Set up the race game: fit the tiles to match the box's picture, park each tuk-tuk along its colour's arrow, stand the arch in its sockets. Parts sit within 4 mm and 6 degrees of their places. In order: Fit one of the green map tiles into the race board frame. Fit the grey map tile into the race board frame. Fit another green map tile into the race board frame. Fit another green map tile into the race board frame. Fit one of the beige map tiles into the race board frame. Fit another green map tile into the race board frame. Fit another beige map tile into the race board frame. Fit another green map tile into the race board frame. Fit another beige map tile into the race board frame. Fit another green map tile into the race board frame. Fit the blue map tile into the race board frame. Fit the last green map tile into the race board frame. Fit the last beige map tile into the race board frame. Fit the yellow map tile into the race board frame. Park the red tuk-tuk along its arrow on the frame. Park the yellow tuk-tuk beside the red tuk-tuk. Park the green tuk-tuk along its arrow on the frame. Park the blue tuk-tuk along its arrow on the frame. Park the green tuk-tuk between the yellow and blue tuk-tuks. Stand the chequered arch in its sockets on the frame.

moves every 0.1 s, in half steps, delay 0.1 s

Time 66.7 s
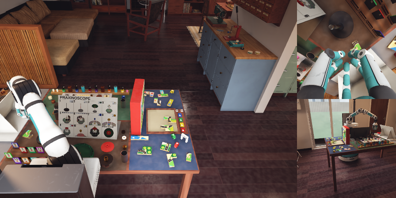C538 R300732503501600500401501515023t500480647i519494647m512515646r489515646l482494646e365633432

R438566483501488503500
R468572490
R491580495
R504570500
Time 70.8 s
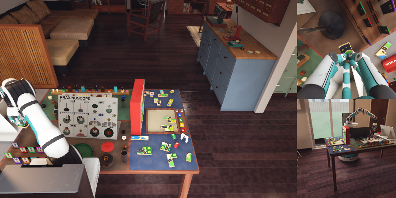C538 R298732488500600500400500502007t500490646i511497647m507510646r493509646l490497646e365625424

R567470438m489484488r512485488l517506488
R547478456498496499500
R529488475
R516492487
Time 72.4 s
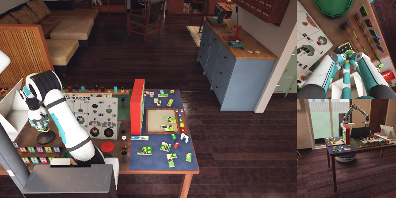C538 R341725474500600500400500498007t500490646i511497646m507510646r494509646l490497646e401609413

B500459499
B500474499
B500489500
hold
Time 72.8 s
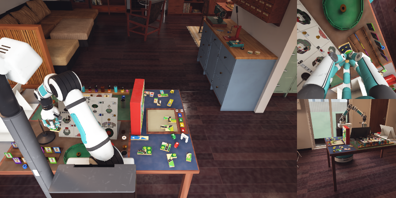C538 R357725475500600500400500499007t500490646i511497646m507510646r494509646l490497646e418610414

hold
hold
hold
hold
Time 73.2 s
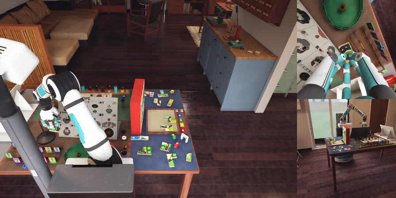C538 R356726474500600500400500498007t500490646i511497646m507510646r494509646l490497646e419610414

hold
hold
hold
R518500492
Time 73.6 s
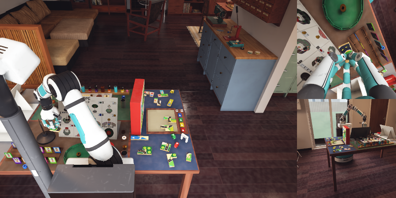C538 R356725474500600500400500499007t500490646i511497646m507510646r494509646l490497646e419609414

R539502483
R569504471500498500500
R594508461
R613512457500496500500
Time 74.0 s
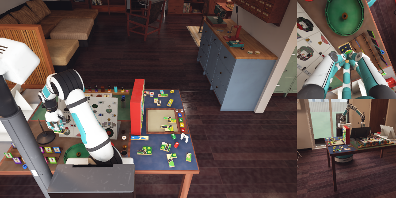C538 R366727470500600500400500498007t500490646i511497646m507510646r494509646l490497646e423606411

R621512458
R624512462500496500500t501512493i482507488r513486489l516505489
R624514466
R625514471499496497500
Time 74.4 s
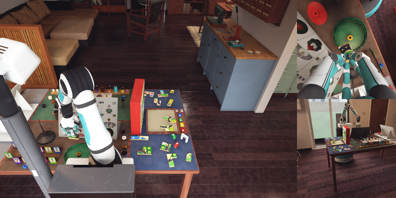C538 R391730462499600500400499495007t500490646i511497647m507510646r494509647l490497646e436598403

R624514477499496497500
R627516482501496498500
R626516488
R628514495501496498500
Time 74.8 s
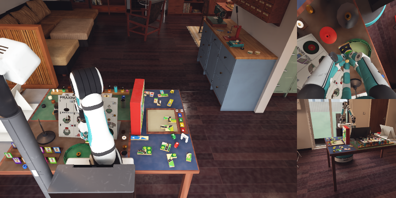C538 R418733457499600500400499493007t500490646i511497647m507510646r494509647l490497646e447595397

R628516502
R625516509501496498500
R623516515499496497500
R624516524499496497500
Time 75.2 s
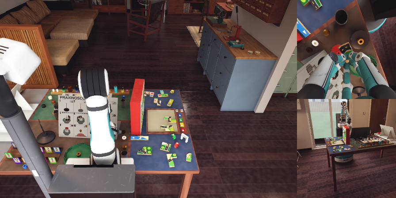C538 R444737457499600500401499490007t500490646i511497647m507510646r494509647l490497646e454594395

R625518533501496498500
R622518540501496498500
R620516546501496498500
R619516554501496498500
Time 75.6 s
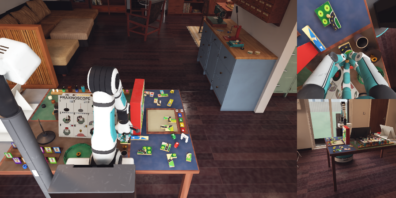C538 R469741464499600499401499487007t500490646i511497647m507510646r494509647l490497646e460596403

R616516560
R612518566501496498500
R607518573t501512492m488484487
R603516578501496498500t501512492
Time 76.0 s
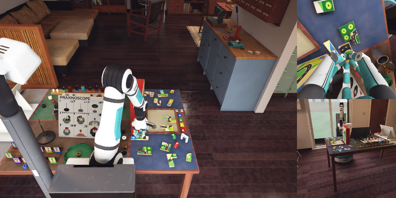C538 R493745476499600499401499484007t500490646i511497647m507510646r494509647l490497646e470601415

R599514583501496498500t501512492
R596514586501496498500t501512493
R590516588t501512493
R585516590501496498500t501512493
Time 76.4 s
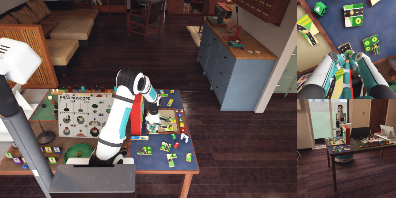C538 R514748494499600499402499482007t500490646i511497647m507510646r494509647l490497646e482612428

R581514595t501512493
R578514598503496499500t501512493
R575516600t501512493
R567522594t501512493
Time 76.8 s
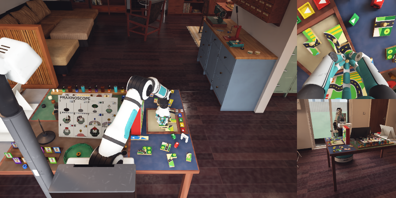C538 R532752514499600499402499479007t500490646i511497647m507510646r494509647l490497646e491628440

R554530583501498498500t501512493l515505490
R535538554t501512493i482506488
R516540525t501512493
R503530508t502512493m487483486
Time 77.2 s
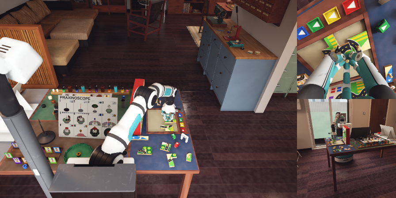C538 R543759529500600498402499478007t500489646i511497647m507510646r494509647l490497646e498649449

R500518500t502512493
R498506499t502512493
Rt502512493m488484487
Rt502512493
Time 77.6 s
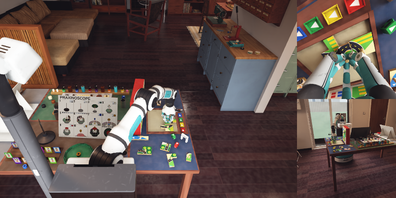C538 R543763529500600499402500478007t500489646i511497647m507510646r494509647l490497646e498653450

Rt502512493
Rt502512493m487483486
Rt502512493
R496498499t502512493
Rt502512493i482507488m488484487
Rt502512493
R499498497t502512493
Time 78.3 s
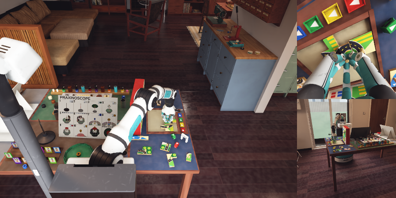C538 R542763529500600499402500478007t500489646i511497647m507510646r494509647l490497646e498653451

Rt502512493m487483486
Rt502512493
R499498497499502502500t502512493
R498502499t502512493m488484487r513486488
R498506499499502502500t502512493
R498510499t502512493
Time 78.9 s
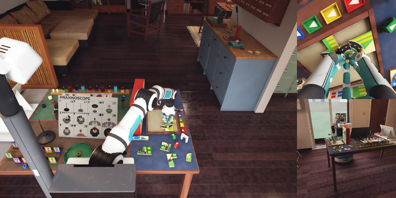C538 R542764529499600499402499479007t500489646i511497647m507510646r494509647l490497646e498654451

R499510497t502512493m487483486
R501506496t502512493
R501504496t502512493
R501502496t502512493m488484487
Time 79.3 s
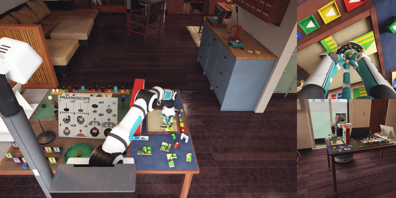C538 R542766529499600499402499480007t500489646i511497647m507510646r494509647l490497646e499656451

R501502498t502512493
Rt502512493
R499500497t502512493m487483486
Rt502512493
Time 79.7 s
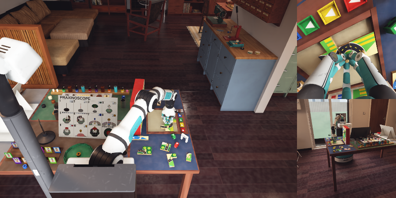C538 R543767529499600499402499480007t500489646i511497647m507510646r494509647l490497646e499656451

Rt502512493
Rt502512493
Rt502512493
Rt501506497i490503495m493491494r507493495l508503496
Rt500501500i499500500m500499500r500499500l501500500
Rt500499500i501500500m500501500r500501500l499500500
Rm500501499
Rt500499499i500500499m500500499r500501499l500500499
Ri501500499m500501499l499500499
Rt500497499i503499499m502502499r498502499l497499499
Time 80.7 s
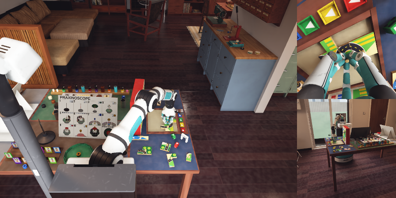C538 R543767529499600499402499480011t500487646i513496647m508512646r493511647l488496647e499656451

Rt500498500m502502500r498502500
Rm501501500
Rr500501500
R500490500m499499500
R500474500i500500501
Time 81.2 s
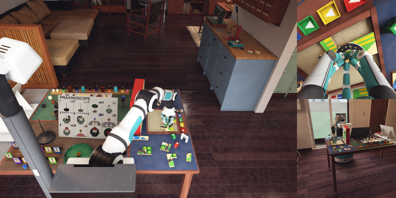C538 R543767529499600499402499480015t500485646i516495646m510513646r491512646l486495646e499656451

R501458492500508500500r499501500
R507448477500520500500t500499500i499500500
R514452458500542500500t500496501i502499500m503503501r497503501l496499501
R520466443498568499500
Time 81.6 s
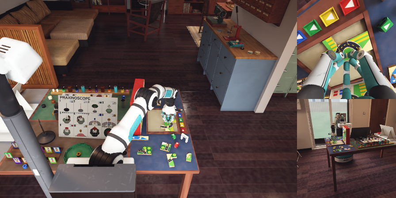C538 R543760527499600499401499486015t500485646i516495647m509512646r491513646l486495646e499650449

R522482436498588499500t500497500r498502500
R524492432499596497500
R525496430499598497500m500501500
R525498430498598499500
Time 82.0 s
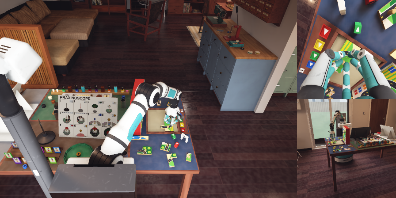C538 R548755515499600499410499543023t500481647i518494647m512515647r489516646l482494647e500639442

R524498432500598500500
R525498430499598497500
R523498429498598499500
R522498431500598500500
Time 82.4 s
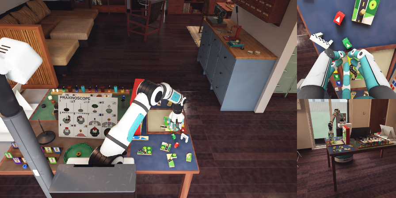C538 R553755500499600499461500592023t500481647i518494647m511516647r488516646l482494647e503632435

R524496432500598500500
R525496430498598499500
R525498430498598499500
R525498430499598497500
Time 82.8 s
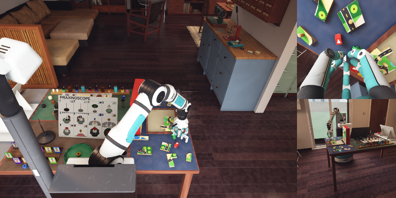C538 R558755486499600500532501595023t500481647i518494647m511516647r488516646l482494647e505627428

R522498431499598497500
R522498431500598500500
R524498432500598500500
R525498430500598500500
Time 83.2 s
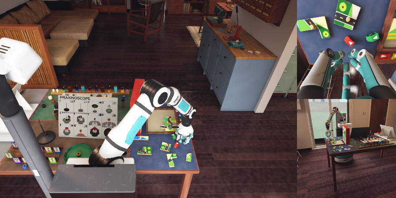C538 R563755471499600500586501550023t500481647i518494647m511516647r488516646l482494647e508623422

R525500430500598500500
R523502429500598500500
R521508440499588497500
R513516454498570499500
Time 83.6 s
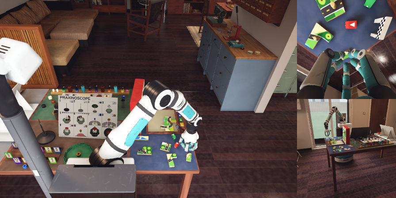C538 R569755457499600501598501481023t500481647i518494647m511516647r488516646l482494647e510620415

R509520471500546500500
R503518486500522500500
R500510496
hold
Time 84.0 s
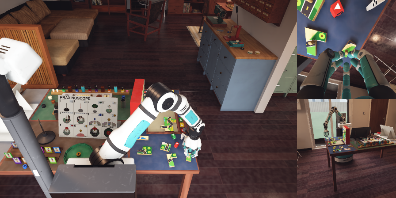C538 R571759450500600500585501447023t500481647i518494647m511516647r488516646l482494647e513622412

hold
hold
R497510501
R497522501501498498500
R498530499
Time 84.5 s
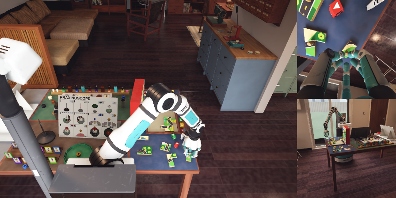C538 R571761450500600500585500447023t500481647i518494647m511516647r488516646l482494647e514622413

R498530499t500502500i498501500m499498500r501499500l502500500
R498524499t500505500i495502500m497495500r503496500l505501500
R500514500l505502500
R499508497t500505500i494502500m496495500r503496500l506502500
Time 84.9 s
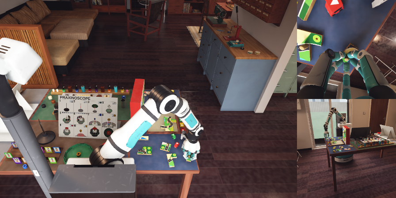C538 R571767450500600500585500447020t500483647i516495647m510514647r489515647l483494647e516626415

Rt500505500i494501499m496495499r503496500l506502499
Rt500505500i494502499m496495499r503496500l506502499
Rt500500499i499500499m499499499r503496500l501500499
R498500499t500503498i495501497m497495497r503497498l505501497
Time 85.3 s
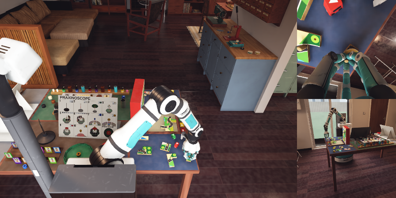C538 R571768450500600500585500447010t500488647i512496648m507510648r492511647l488496648e516627415

R498500499t500508495i488504493m493490493r506491493l512504493
R498496499t500513493i482506489m489485489r510487489l518506489
R498480499t500514492i481506487m488484487r511485488l519507487
R497462503500498500500l519506488
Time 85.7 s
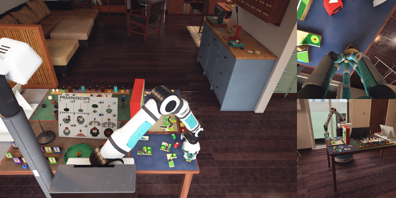C538 R571768450500600500585500447007t500488646i511497647m507509647r493509646l489496647e516627415

R487446518500494500500r510486489
R476438540500486500500i482505488
R459446568500464500500
R448464591500440500500
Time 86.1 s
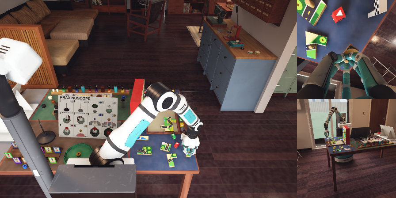C538 R569759454500600500588500452007t500489646i510497646m507509647r493509646l489497647e511621415

R440480607500426500500
R438490611500420500500
R436496612502418501500
R436498611502418501500
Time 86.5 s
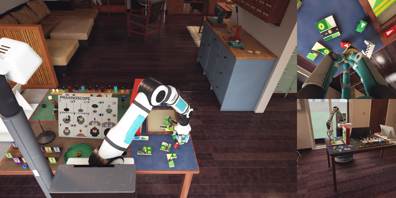C538 R557754476501600500600499500007t500489646i510497646m507509647r493509646l489497647e504621423

R436498611501420498500
R438498611501420498500
R437498613503418499500
R438500611502420501500
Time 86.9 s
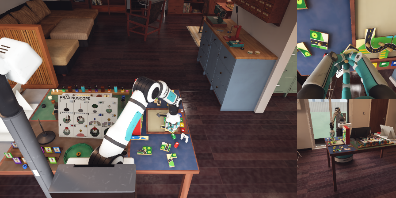C538 R544753501501600500583499556007t500489646i510497646m506509647r493509646l489497647e498627435

R441508604500424500500
R445520593501432498500
R464534561501454498500
R483540528502478501500
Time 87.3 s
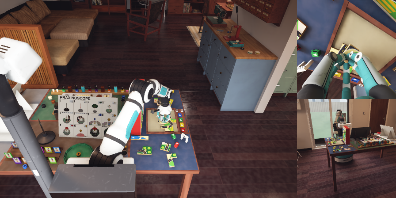C538 R532756523501600501540499592007t500489646i510497646m506509647r493509646l489497647e492638446

R498532506502494501500
R500518500
hold
hold
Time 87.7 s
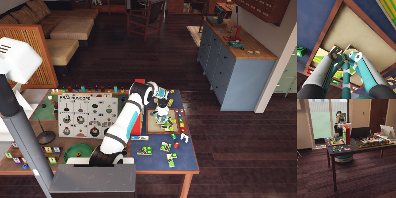C538 R530763527501600501531499595007t500489646i510497646m506509647r493509646l489497647e492644450

hold
R501500496504500500500
R501504496505500498500l519505488
R500508496
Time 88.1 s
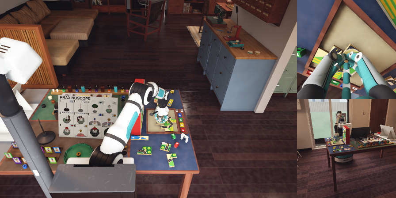C538 R530763527501600502531498595007t500489646i510497646m506509647r493509646l489497647e492644449

R499510497
R501508496502500501500
R503506497
hold
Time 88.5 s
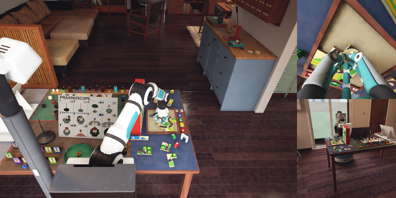C538 R530765527502600504531496595007t500489646i510497646m506509647r493509646l489497647e492644449

R501502498
R499502497
hold
R499500497
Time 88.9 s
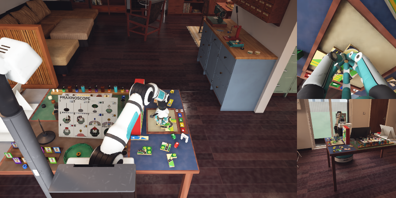C538 R531766527502600504531496595007t500489646i510497646m506509647r493509646l489497647e493644450

hold
hold
Rt500509495i486503492m491488492r508489492l515504491
Rt500503498i495501497m497496497r503496497l505501497
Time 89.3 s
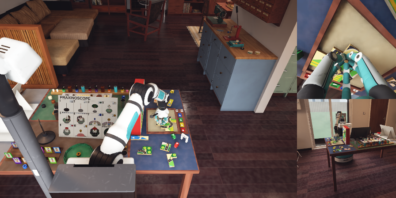C538 R530767527502600504531496595007t500489646i510497646m506509647r493509646l489496647e493644450

Rt500499500i501500500m500501500r500501500l499500500
hold
Rt500499500m500500499r500500499l499500500
Ri501500500m500500499r500500499
Rt500497500i503499500m501502500r498502500l497499500
Rt500497500m502502500r498502500
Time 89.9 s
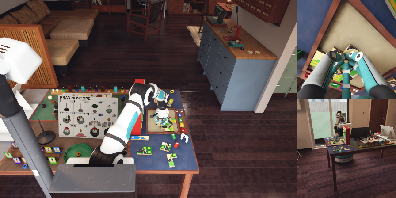C538 R530767527502600504531496595011t500487646i512497647m508511647r492511647l488496647e493644450

Rt500497500i503499500l497499500
Rt500497500m501500500l497499500
R501496498i502499500
R501482498r500499500
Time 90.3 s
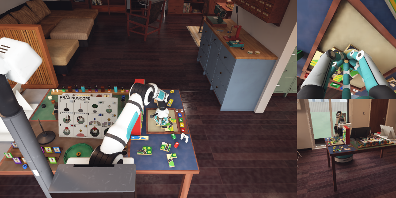C538 R530767527502600504531496595016t500485646i514496646m509513647r490513646l485495646e493645450

R498464495t500497500i503499500m501503500r499502500l497499500
R494446476i503499500m502503499
R486438452r499503500
R477444420500498500500m501502500r499502500
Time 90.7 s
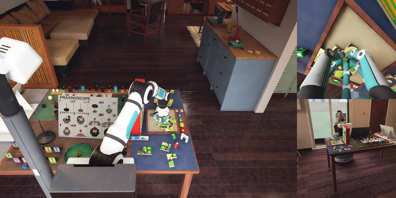C538 R530761525502600504531495595020t500481646i517495646m510514646r490514646l482494646e492639447

R467456397498494499500
R456468385498492499500
R450474384497492501500
R444476389497492501500t500500501
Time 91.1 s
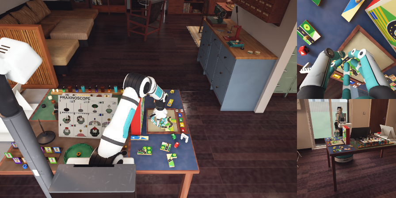C538 R523751506502600504527495596023t500481646i518494646m511516646r489516646l481494646e487620435

R438476393497492501500
R430474396497492501500
R422474402497490501500
R415474408497490501500
